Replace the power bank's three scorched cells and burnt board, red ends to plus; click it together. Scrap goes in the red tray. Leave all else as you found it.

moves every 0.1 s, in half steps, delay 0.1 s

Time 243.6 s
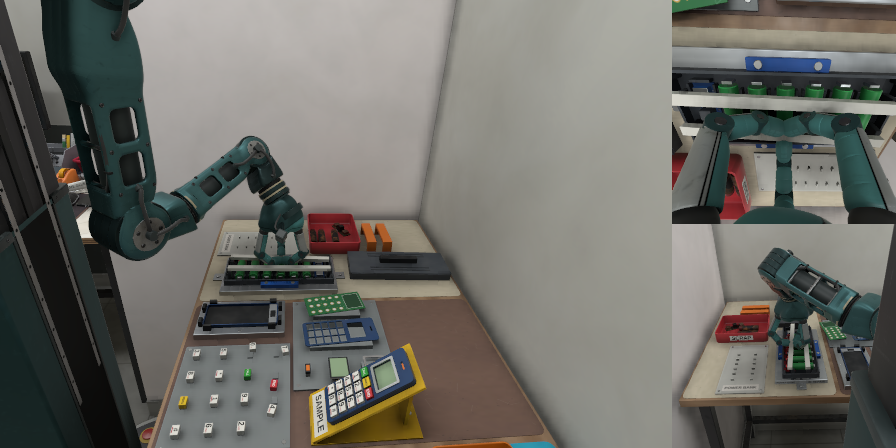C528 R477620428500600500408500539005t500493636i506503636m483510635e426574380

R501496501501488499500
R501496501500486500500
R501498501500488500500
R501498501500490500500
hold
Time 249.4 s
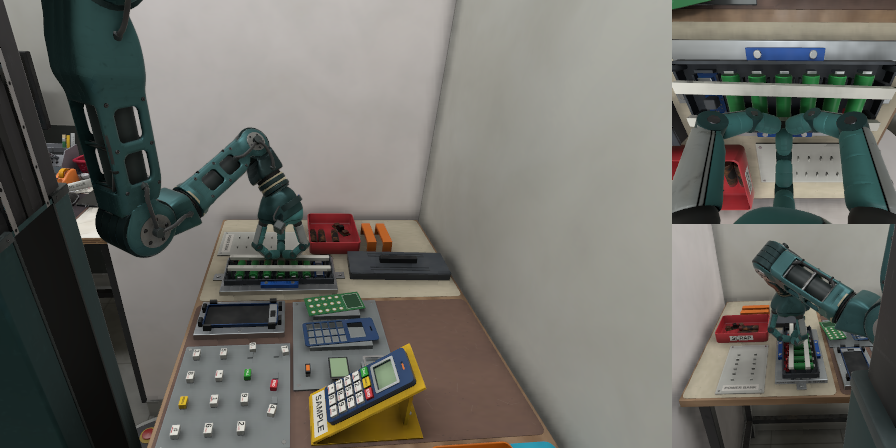C528 R477617430500600499409500541002t500489637i508505637m493504637e428574383

Rt500505500
R500504500t500501499i497499498m503498498
R500510500t500503498i495497496m505497496
R500516500t500503497
R500520500i494497496
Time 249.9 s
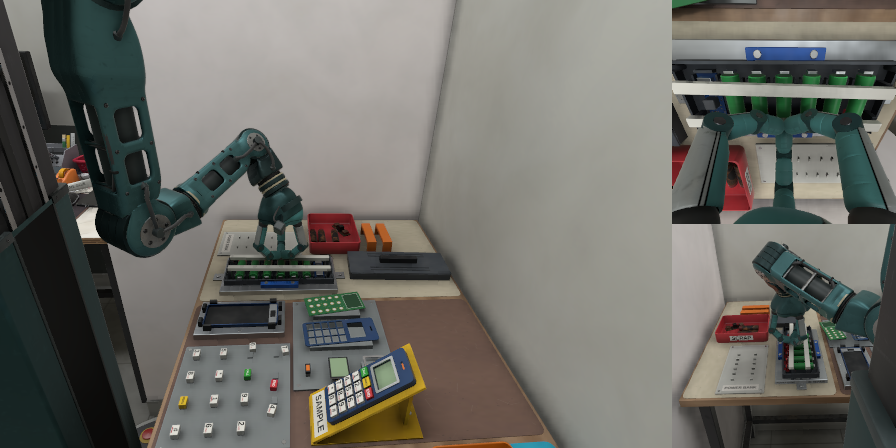C528 R477617430500600500409500541000t500491637i508504638m494504638e428574383

R500526497
R500530497
R500530497499500501500t500505498i492495496m508495496
Rt500510494i485491490m514492490
Rt500514491i481489485m519489484
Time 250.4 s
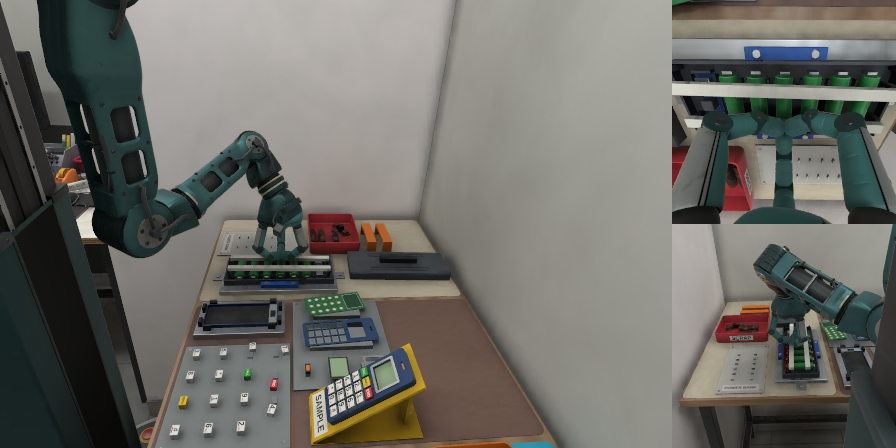C528 R477618431501600501409500541000t500493635i507504635m494503635e427574382

Ri481489485
R500524497
R500514497
R500502497
R500492497
R500484497m519489483
R500484500i481489483
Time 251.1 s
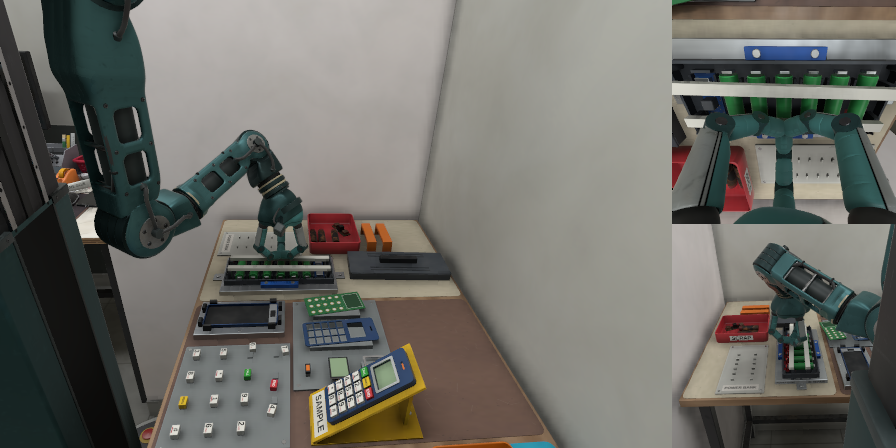C528 R477617430500600500409500541000t500494636i506504636m495503637e428574382

Rt500513489
R500498500
hold
R501498501t500512489
R503488500t500505494i489494489m511494489
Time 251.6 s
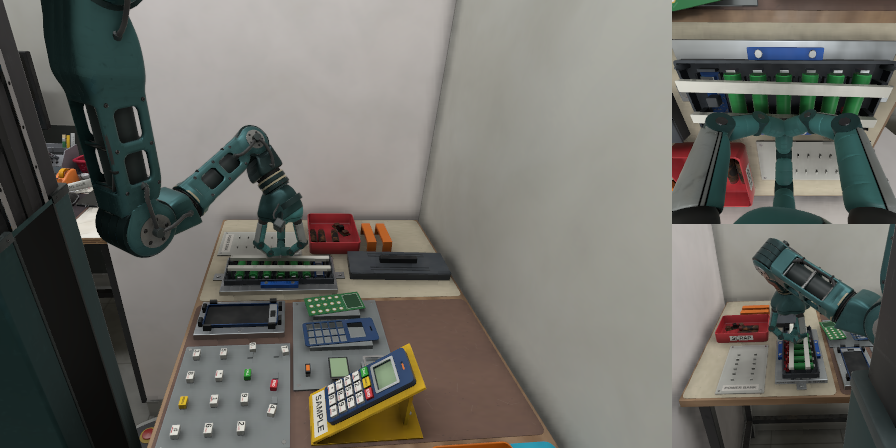C528 R477615430500600500409500541000t500494636i506504636m495503637e428574383

R510478501t500490500i505503497m494503497
R530478503t500482501i517510500m483510500
R553484507t500481503i518510502m482510501
R577492510t500485502m485509502
R594498512t500493500i507504501
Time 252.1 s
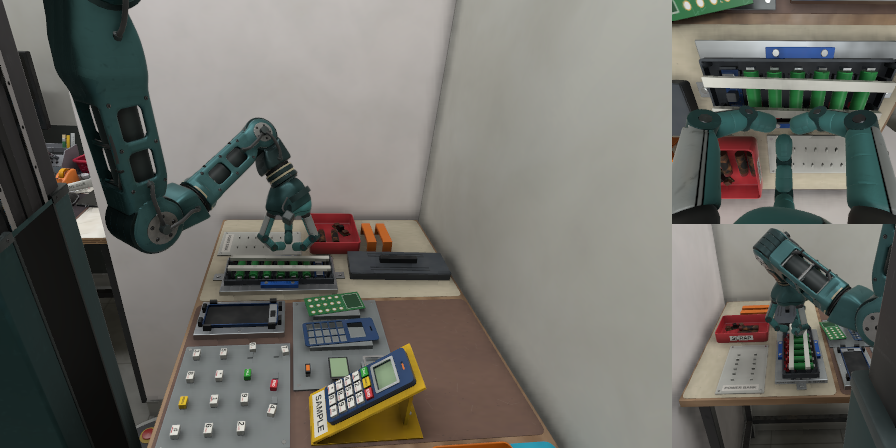C528 R485611431500600500409500541030t500476637i520512636m480511636e433574389

R603502511i502501500m497502500
R603504511t500500499
R603504511t500501500m501500500
R603502511
R604502512t500501500
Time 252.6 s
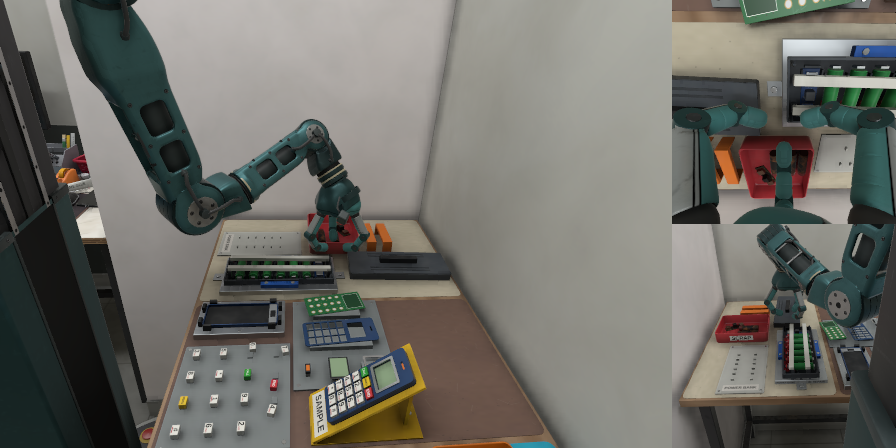C528 R511612434499600500409499541039t500472637i524514637m476514636e449570401

R604502512
R601502513
R597504511
R580512510
R560520508
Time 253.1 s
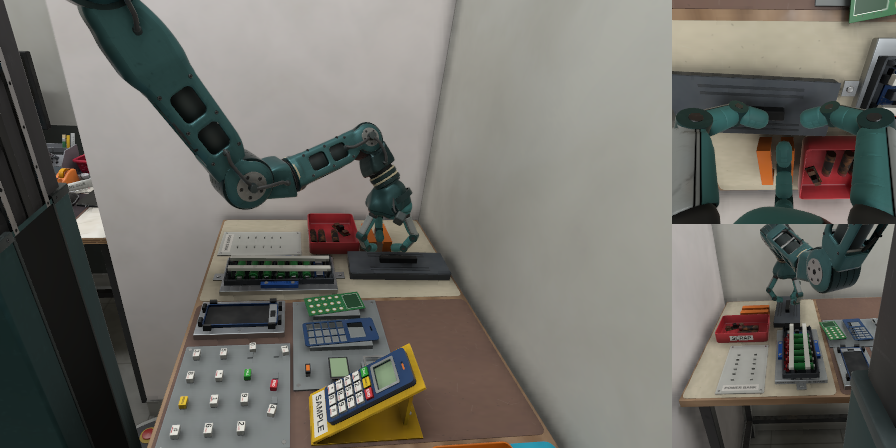C528 R538613437499600500409499541038t500473637i524514637m476514636e468560409

R534526504
R514528502
hold
R500506500
hold
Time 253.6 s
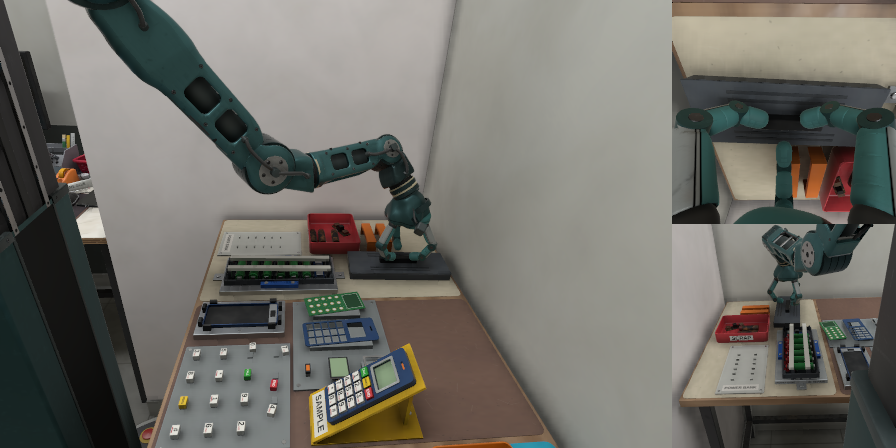C528 R544618438500600500409500541038t500473637i524514637m476514636e472557411

hold
R499504499500504500500
R498508496500508500500
R498514496500508500500
R497520497
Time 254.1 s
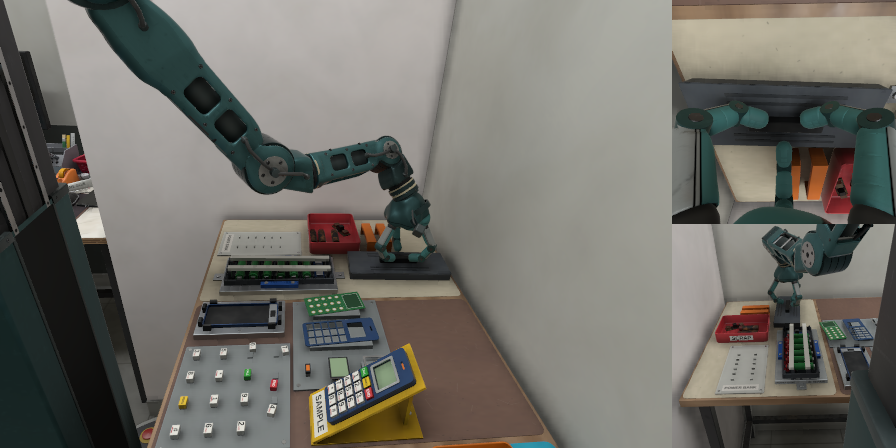C528 R544619437500600500410500544038t500473637i524514637m476514636e472557411

R499520499
R500516500
hold
R500502500
hold
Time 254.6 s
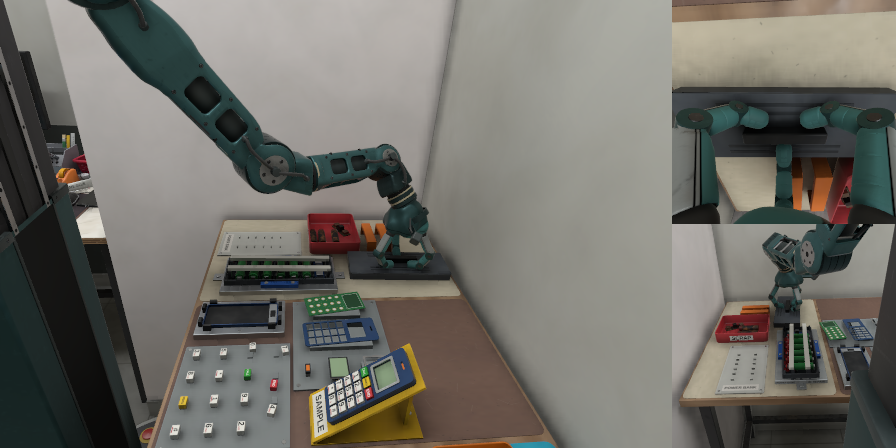C528 R544623437500600500411500545038t500473636i524514636m476514636e472557411

hold
R500502497t500505500i496498500m504498500
R500500494
Ri496498500m504498500
Rt500503500i496498500m504498500
Rt500503500i496498500m499500500
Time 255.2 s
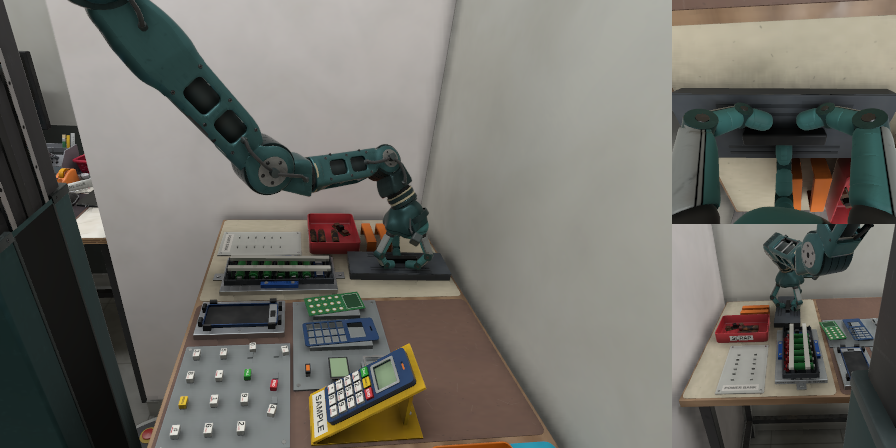C528 R544623436500600500411500545028t500478636i520511636m480511636e472557410

Ri496498500
Rt500503500i496498500
Rt500504500i496498500
Ri496498500
Rt500504500i496497500
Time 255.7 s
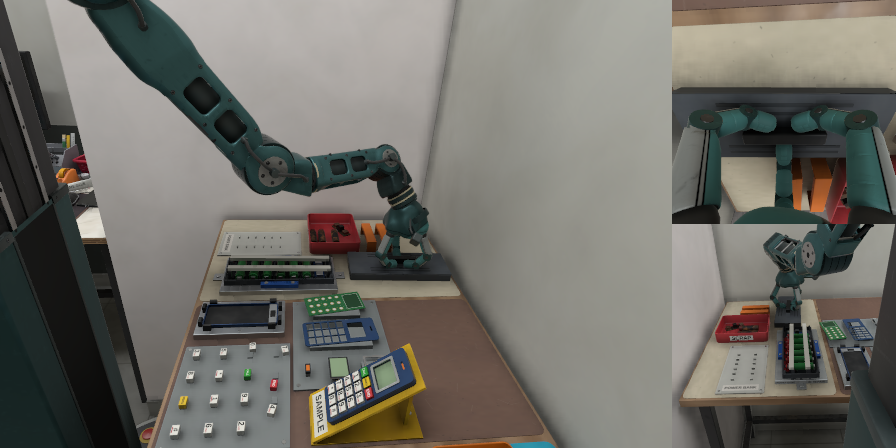C528 R544623436500600500411500545022t500483636i514508637m479512636e472557410

Rt500504500i496497500
Rt500504500i496497500
Rt500504500i495497500
Rt500504500
Rt500504500i501500500
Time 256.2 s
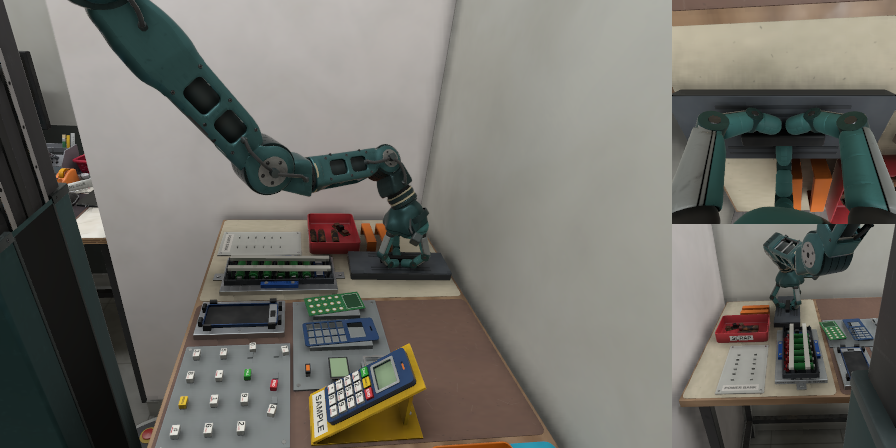C528 R544623436500600500411500545014t500489637i509505637m478513637e472557410

Rt500504500
Rt500499500i499500500
Rt500503497i492495495m507496496
Rt500508493i485491489m514492491
Rt500513489i482490484m519489486
R501500499
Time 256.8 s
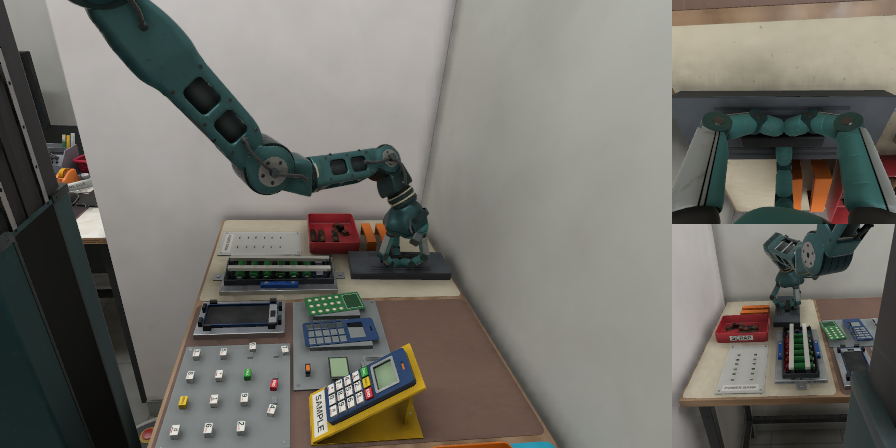C528 R544623436500600500411500545010t500492635i507504636m479512636e472557410

Rt500511492m519489487
R500490500i484491486
R497478500
R489458498
R476442494t500510491i484491484
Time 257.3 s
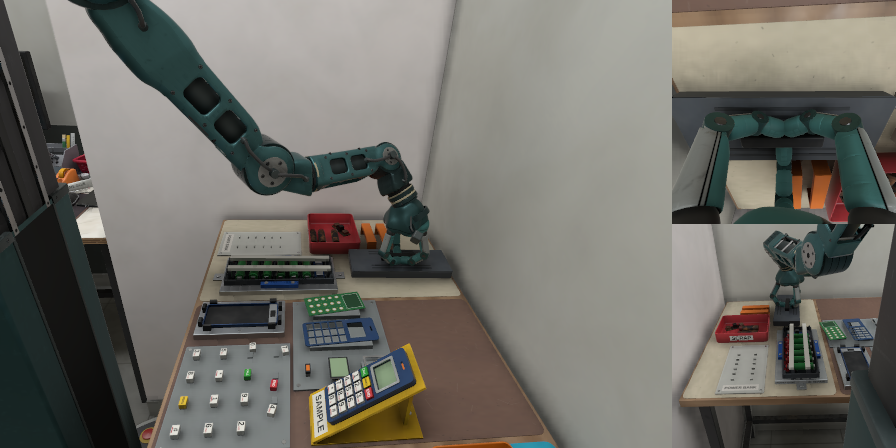C528 R543620436500600500411500545009t500493635i506504636m479512636e471558410

R446446489
R415466484
R395482479500498500500
R391488478
R390492477500498503500
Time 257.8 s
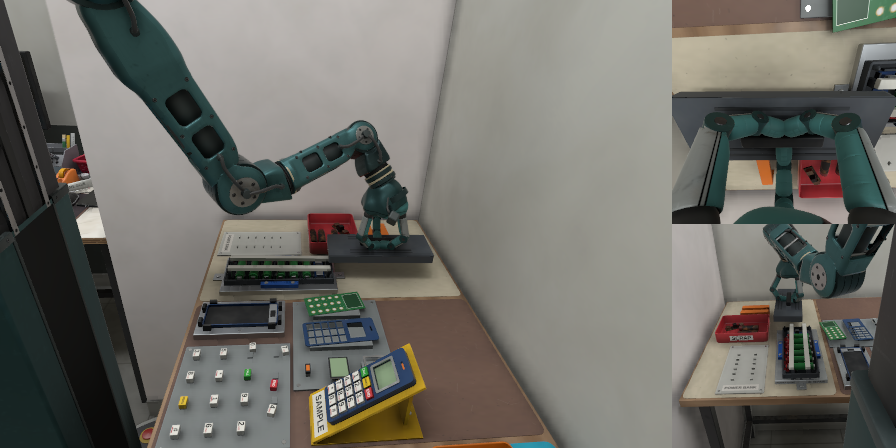C528 R525610433501600500410501544009t500493635i506504636m479512636e454568402

R390494477500498503500
R390494477499498501500
R388492478499498501500
R388492478
R391494478500498503500
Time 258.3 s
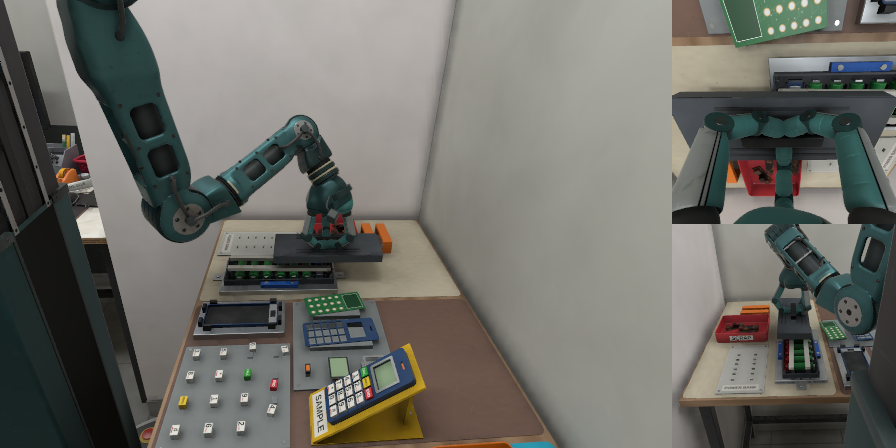C528 R493607426501600500410501543009t500493635i506504636m479512636e434574389

R408504480
R430518486499498501500
R458530492
R484534497
R497524500
